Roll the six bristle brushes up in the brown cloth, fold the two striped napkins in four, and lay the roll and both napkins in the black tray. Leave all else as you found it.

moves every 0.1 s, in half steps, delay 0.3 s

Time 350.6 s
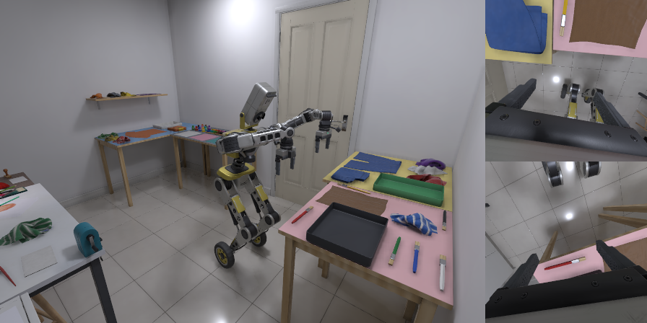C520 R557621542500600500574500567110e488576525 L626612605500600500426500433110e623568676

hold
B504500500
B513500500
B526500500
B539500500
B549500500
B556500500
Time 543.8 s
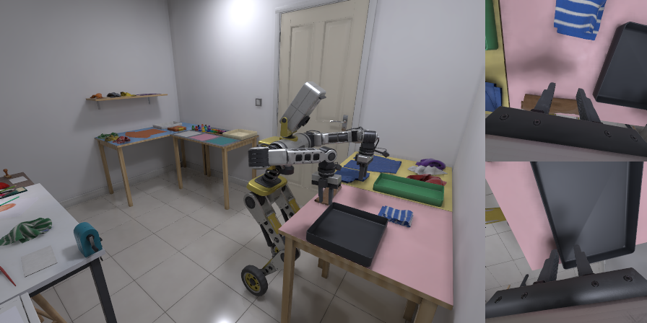C520 R586632480506600495576492436030e509574470 L650627533500600500433500426041e669587602

B436500499
B439500499
R501500498 B444500500
B451500500
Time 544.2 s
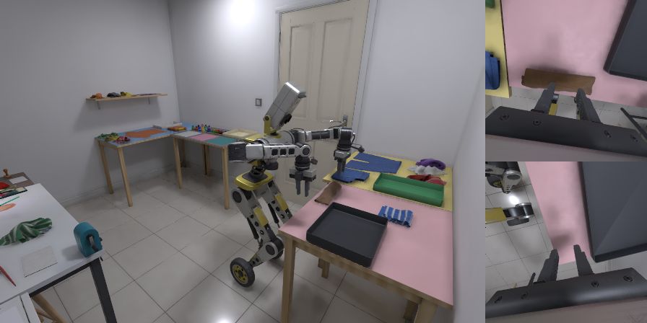C520 R564631499506600495576492436030e488574489 L629626552500600500433500426041e648587622

B460500500
B469500500
B479500500
B490500500
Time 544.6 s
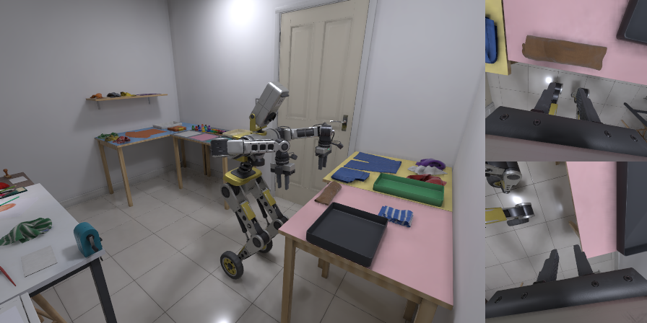C520 R546631515506600495576492436030e471574504 L611626568500600500433500426041e632587637

B498500499
B501500495
B501500489
B500500484
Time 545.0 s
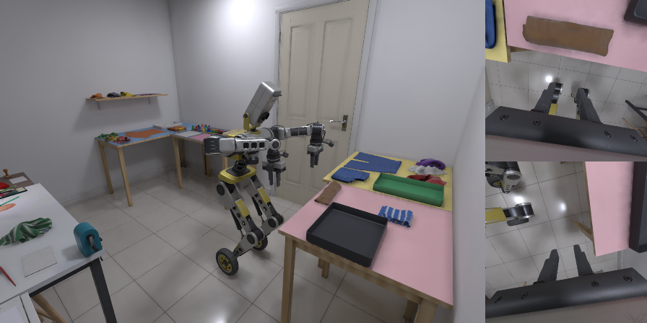C520 R541631520506600495576492436030e467574508 L605626574500600500433500426041e627587640

L500500500 B499500479
B499500475
B500500470
R498500499 B500500465
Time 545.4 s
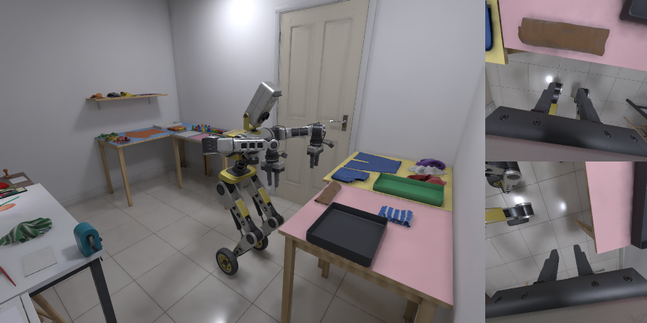C520 R537631519506600495574492433030e461574510 L604626570500600500430500429041e628587635

L499500497 B500500460
B500500456
B500500452
B500500448
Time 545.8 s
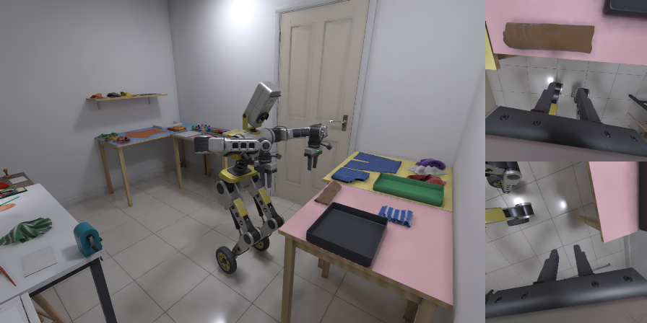C520 R526631517505600494567492426030e449574516 L598626561500600500423500436041e628587622

B500500445
B500500441
B500500437
B500500433
